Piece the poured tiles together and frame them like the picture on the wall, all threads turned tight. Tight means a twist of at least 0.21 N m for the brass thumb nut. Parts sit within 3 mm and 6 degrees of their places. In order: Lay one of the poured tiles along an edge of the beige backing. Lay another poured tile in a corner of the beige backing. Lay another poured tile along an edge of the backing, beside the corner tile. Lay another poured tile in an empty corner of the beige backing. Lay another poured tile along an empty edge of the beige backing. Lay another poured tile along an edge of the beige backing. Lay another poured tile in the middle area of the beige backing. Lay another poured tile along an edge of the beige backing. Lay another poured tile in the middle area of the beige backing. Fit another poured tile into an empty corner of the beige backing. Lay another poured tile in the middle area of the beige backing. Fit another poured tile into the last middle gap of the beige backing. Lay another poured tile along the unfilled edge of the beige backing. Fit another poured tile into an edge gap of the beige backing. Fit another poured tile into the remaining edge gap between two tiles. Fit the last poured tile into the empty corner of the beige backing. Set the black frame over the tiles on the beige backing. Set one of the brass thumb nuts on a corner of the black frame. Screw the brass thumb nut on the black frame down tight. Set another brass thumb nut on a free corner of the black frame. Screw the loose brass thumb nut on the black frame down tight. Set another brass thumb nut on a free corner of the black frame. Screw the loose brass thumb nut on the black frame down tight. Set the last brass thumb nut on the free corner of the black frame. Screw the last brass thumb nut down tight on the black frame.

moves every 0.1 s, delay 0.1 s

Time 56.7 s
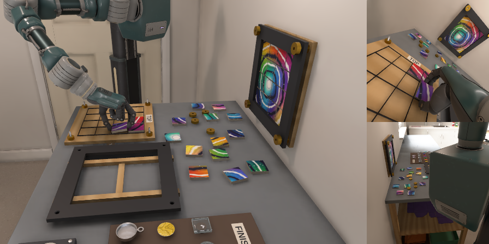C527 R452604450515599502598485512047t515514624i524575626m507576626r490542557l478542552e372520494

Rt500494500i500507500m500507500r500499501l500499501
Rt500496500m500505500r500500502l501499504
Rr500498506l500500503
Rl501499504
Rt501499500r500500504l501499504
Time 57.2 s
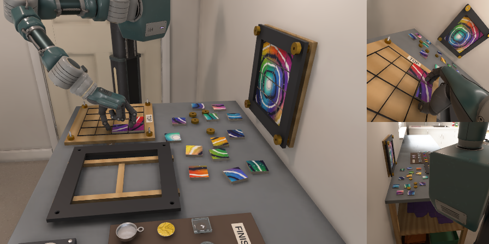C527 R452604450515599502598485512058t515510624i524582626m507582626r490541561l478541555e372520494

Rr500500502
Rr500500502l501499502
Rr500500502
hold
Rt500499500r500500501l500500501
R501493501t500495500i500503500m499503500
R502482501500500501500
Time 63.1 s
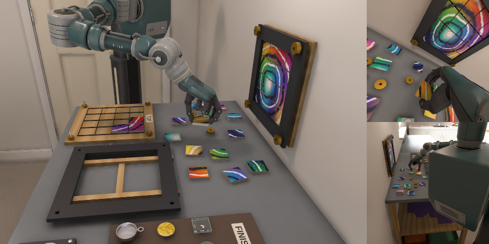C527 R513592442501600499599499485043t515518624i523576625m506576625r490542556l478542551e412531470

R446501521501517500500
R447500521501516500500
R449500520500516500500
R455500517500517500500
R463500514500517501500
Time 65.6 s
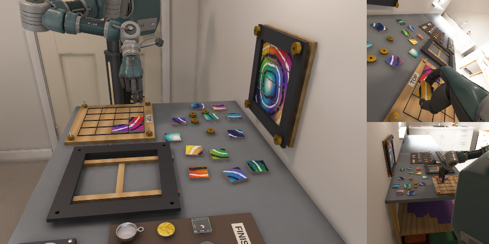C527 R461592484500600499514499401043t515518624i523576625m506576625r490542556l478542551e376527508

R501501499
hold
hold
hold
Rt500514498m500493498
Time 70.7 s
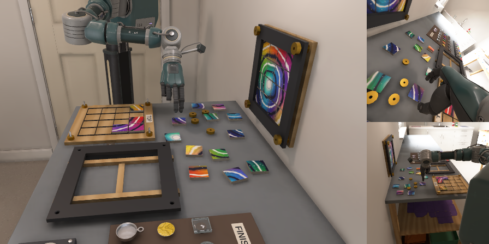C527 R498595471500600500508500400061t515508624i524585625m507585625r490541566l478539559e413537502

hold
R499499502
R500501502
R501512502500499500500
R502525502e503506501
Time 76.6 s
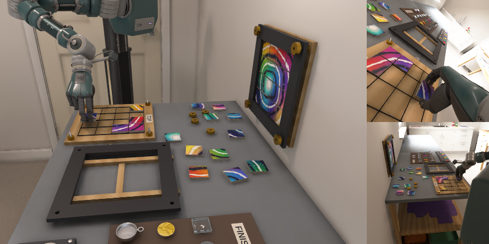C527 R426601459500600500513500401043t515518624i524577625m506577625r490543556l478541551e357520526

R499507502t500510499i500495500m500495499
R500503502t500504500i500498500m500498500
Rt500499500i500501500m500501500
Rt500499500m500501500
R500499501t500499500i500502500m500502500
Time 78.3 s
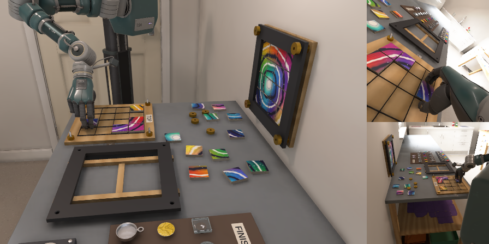C527 R426605459500600500513500401056t515511625i524582625m506582625r490540566l478539558e358521525

R502480502499495500500
R510470505500490500500
R523465510500485501500
R539473516500481501500
R550485519500480500500
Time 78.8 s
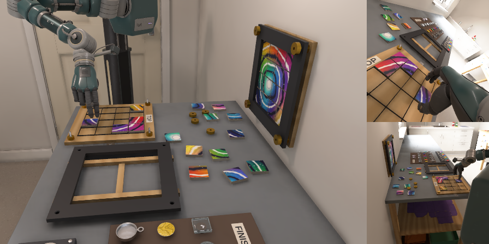C527 R431594462500600500528500404062t515508625i524585625m506585625r490540566l478539559e356519527

R555497521500480500500
R556500521500480500500
R556500521500480500500
R556500522500480500500
R555500522500480500500
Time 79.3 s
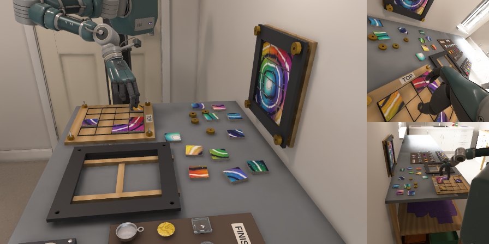C527 R459592472499600500560500420062t515508625i524585625m506585625r490540566l478539559e365524518

R555499522500480500500
R555499521500481499500e533510480
R556499521500481499500
R556499521500480499500
R555500522500480500500
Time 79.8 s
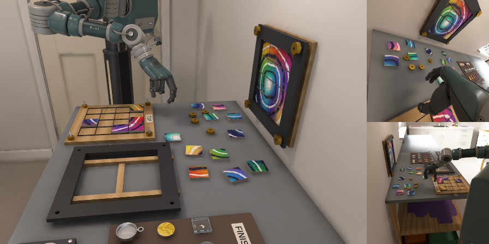C527 R486592482500600500583500445062t515508625i524585625m506585625r490540566l478539559e383530508

R555499521499481500500
R555499521499481500500
R555499522500480500500e547507491
R555500522500480499500e551504493
R554499521500481499500e552504496
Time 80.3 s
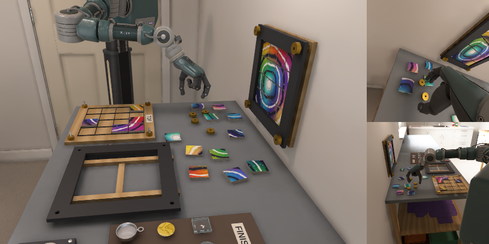C527 R514592493499600500597501476062t515508625i524585625m506585625r490540566l478539559e406535502

R552500520500481500500
R545502518499480500500
R534508514499480499500
R519510509500485499500
R507506504500492499500
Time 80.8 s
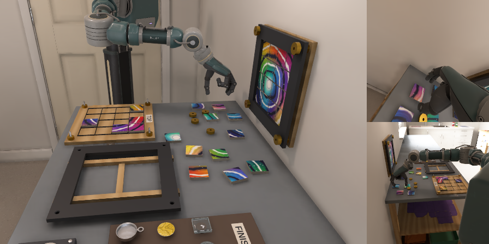C527 R536595502499600500599501510062t515508625i524585625m506585625r490540566l478539559e430538503

R501501502
hold
hold
hold
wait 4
R498513500500500501500
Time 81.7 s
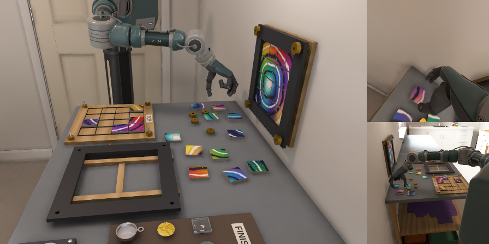C527 R537596502500600500599500514062t515508625i524585625m506585625r490540566l478539559e432540503

R498525500
R498531500
R500525500
R499517501
R499511502
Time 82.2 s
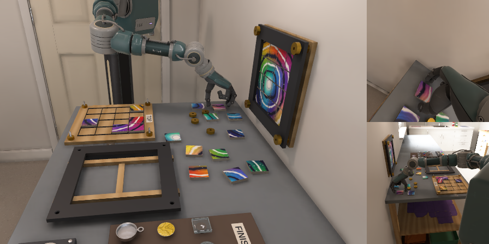C527 R537607502499600500599501514062t515508625i524585625m506585625r490540566l478539559e433544505

hold
R500502501
R500501501t500502500i500497500m500497500
Rt500508500i500492500m500492500
Rt500501500i500499500m500499500
Rt501508500i500498500m500497500r500500499l501500499
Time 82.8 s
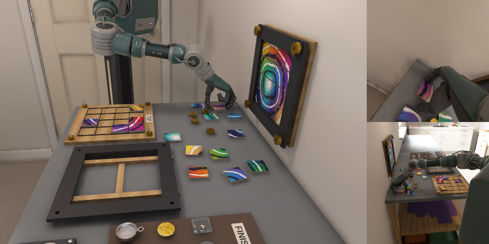C527 R537609502499600500599501514058t515509625i524582625m506583625r490540566l478539559e433546505

Rt501515499i499495500m500495499r500500497l501500497
Rt501520497i499491499m500492498
Rt501518497i499491499m500491498r500500497
Rt501515497i500490498m499490498r500500497l500500498
Rl500500498
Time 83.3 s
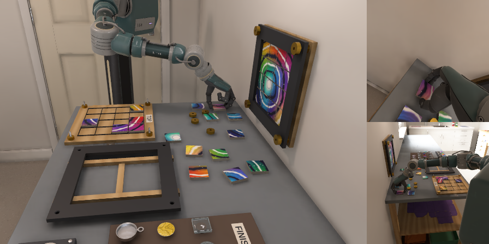C527 R537609502499600500599501514044t515519624i523577625m507577624r490540563l479539557e433546505

Rr500500497l500501498
Rt501516497i499491499m500492499r500500497l501501498
hold
R499495502r500501497l500501498
R498483501
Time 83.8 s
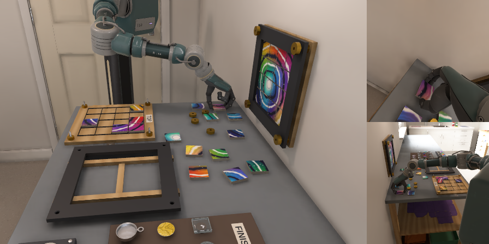C527 R537609502499600500599501514043t515518624i523576625m506576625r491540559l479540554e433546505

R493469498500500499500e491484495
R483459493500500498500t501516497r499501499l500501498
R471464487500500498500
R460476481500500498500
R453489477501500498500t501515498i499492499r500501499
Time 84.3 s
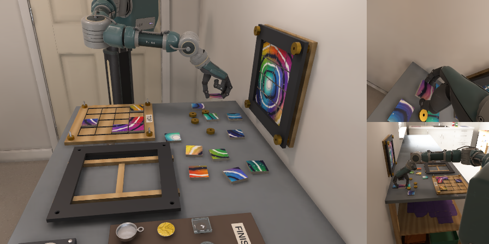C527 R531595499501600500599499514043t515518624i523576625m506576625r490542557l478542551e425539502

R450496475
R449499475500500499500
R449499476500500498500t501514497i500493499m500493498r500501500
R449500476
R449500475500500498500t501513498i500494499m500494498e464492508
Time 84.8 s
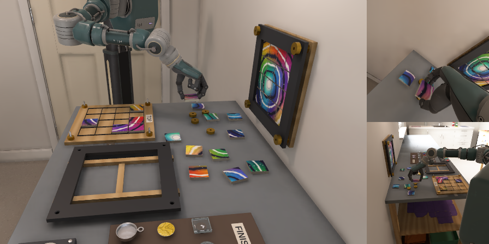C527 R507592485505600501599495514043t515518624i523576625m506576625r490542556l478542550e403538503

R450500475e467491509
R450499475500500498500t501514498i499493499e470490509
R450500476m500493499e473494510
R449500475500501499500e475493510
R450500475500501499500
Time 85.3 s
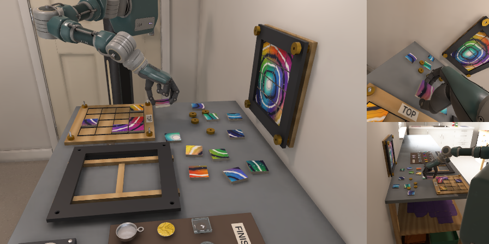C527 R482592472508600501599492514043t515518624i523576625m507576625r490543556l478542550e386533507

R450499475500500498500
R450499475
R449499476501500498500
R451499476
R452500477500500499500
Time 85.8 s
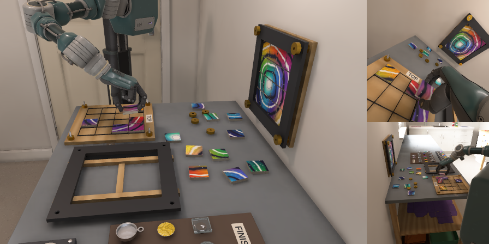C527 R457592458511599502598488513043t515518624i523576625m507576625r490543556l478542550e376530512

R460503481500500499500
R470509486500500498500
R482510492
hold
R499501501
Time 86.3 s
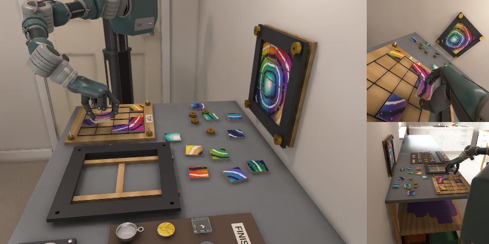C527 R439595448515599502598485513043t515518624i523576625m507576625r490543556l478542550e375530512

hold
hold
R500508502
R500516502
R500519502
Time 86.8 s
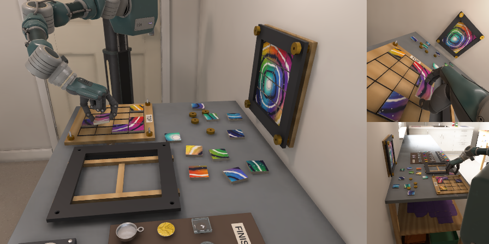C527 R439597448514599502598485513043t515518624i523576625m507576625r490543556l478542550e376531512

R500515501
R500510502
R500506502t501510499i500496500m499495499
Rt500503500i500498500m500498500
Rt500499500i500501500m500501500
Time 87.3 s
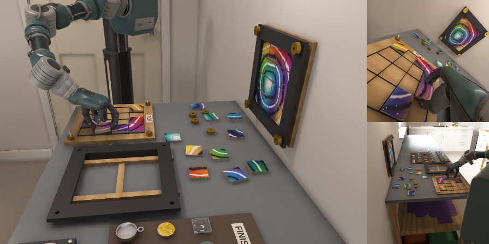C527 R439604448514599502598486513044t515517624i523576625m507576625r490543556l478542550e377533511

Rt500499500i500501500
Rt500498500i500502500m500502500
Rt500498500i500502500m500502500
Rt500495500i500505500m500505500r500499501l500499501
Rt500494500i500504500m500504500r500500503l501497503
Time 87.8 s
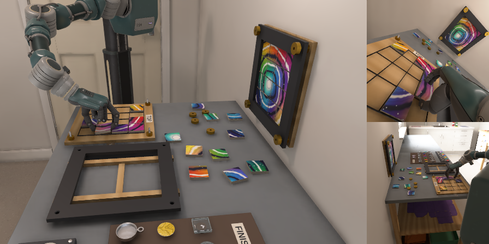C527 R439604448514599502598486513048t515515624i523578625m507578625r490543556l478542550e377533511

Rr500499504l500499504
Rt500496500r500498507l501498504
Rl500499505
Rr500499505
Rl500500503
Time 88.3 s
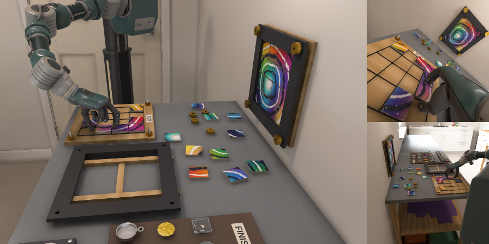C527 R439604448514599502598486513057t515510624i524582625m507582625r490540563l479539556e377533511

hold
Rt499499500l500500501
hold
R500493502500499500500t499496500i500503500m500503500
R501481502
R511471505499499501500t500498500
R526469510
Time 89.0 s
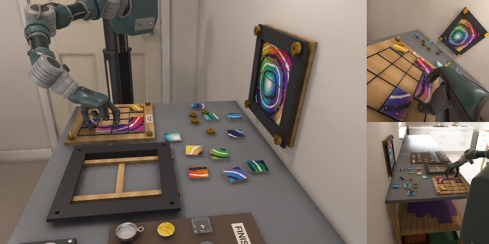C527 R439601448514599503598486514062t514507624i524584625m507584625r490540566l478539559e377533511

R541476516500499502500t501501500
R550487518500499502500
R555496519500499502500e518506491
R556499520500499502500t500501500e521505490
R556499521499499502500
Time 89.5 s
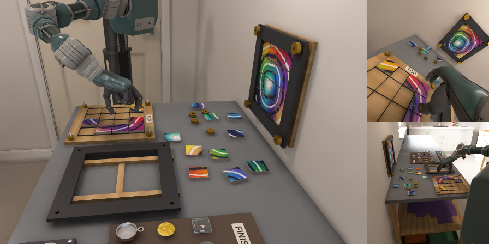C527 R458592455511599502598489516062t515508624i524585625m507585625r490540566l478539559e380532510

R555499521499499502500
R555499520
R555499520500499502500
R556499520
R556499521499499502500
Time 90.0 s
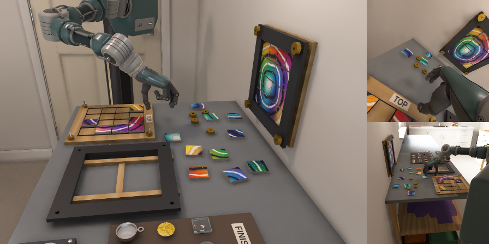C527 R486592465507600502598493517062t515508624i524585625m507585625r490540566l478539559e394535505

R555499520499499502500
R555498520499499502500e545503494
R554499520500499502500e547501496
R552499520e546500498
R544503517499499502500
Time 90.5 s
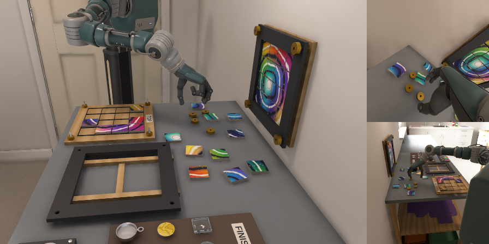C527 R514592475503600501598497519062t515508624i524585625m507585625r490540566l478539559e415538502

R533507512
R519509508499499501500
R508506504
hold
hold
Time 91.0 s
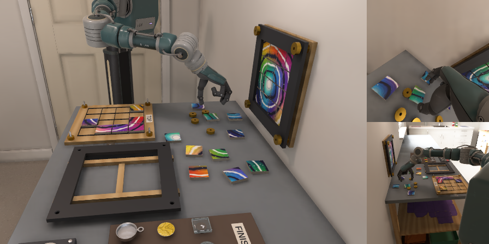C527 R528595481500600500598500521062t515508624i524585625m507585625r490540566l478539559e429539503

hold
R499513501500501501500
R498526501
R498532501
R499526501
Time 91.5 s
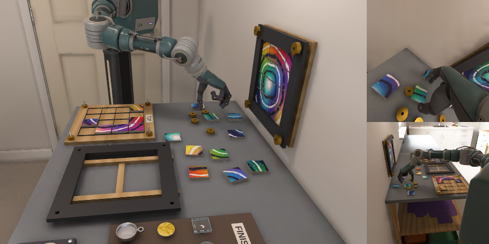C527 R528600480499600500598500520062t515508624i524585625m507585625r490540566l478539559e430541503

R500518501
R500511502
R500504501
hold
hold
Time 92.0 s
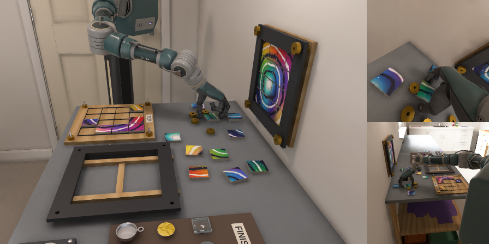C527 R528608480500600500598500520062t515508624i524585625m507585625r490540566l478539559e431545504

Rt500503500i500497500m499497500
Rt500509500i500492500m500492500
Rt500503500i500499500m500499500
Rt500511500i500497500m500496500r500500499l501500499
Rt500517498i500494499m500493498r500500497l501501497
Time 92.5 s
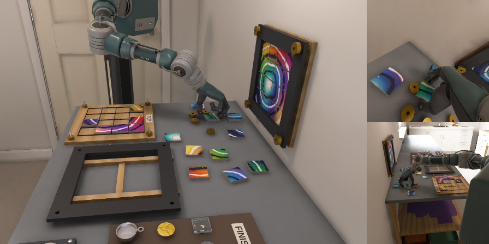C527 R528608480500600500598500520055t515511624i524581625m507581625r490540566l478539559e431545504

Rt501520497i499491499m499492498
Rt501518497i499491499m500492498r500500497l501500497
Ri499491499m500492499r500500497l500500498
Rm500491499l500500498
Rt501516497r500500497l500500498
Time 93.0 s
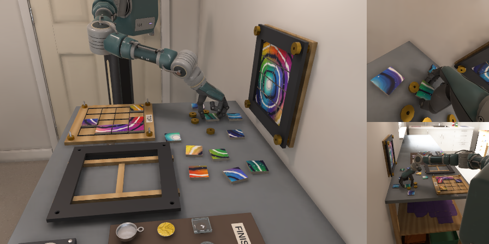C527 R528609480499600500598501520043t515518624i523576625m507576624r490540561l479540555e431545504

Ri500492499l500501498
Rr500501497l500501498
R499495503
R499483503
R492469502r499501498l500501499e488483495
R480459501e476480494
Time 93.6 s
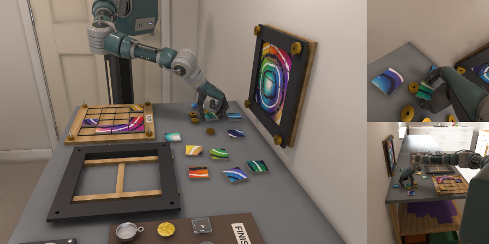C527 R528607480499600500598501520043t515518624i524576625m506576625r491541557l479541552e430544504

R465463500500501500500e463483495
R453476499500502500500e453488498
R445490499
R443496499500501500500
R443499499
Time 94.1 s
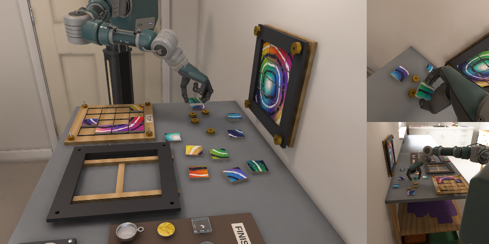C527 R510593479500600500598500518043t515518624i524576625m506576625r490542556l478542551e411536502

R443500499500501500500
R442500499
R442500500500501501500
R443499499500501501500
R443499499500501500500
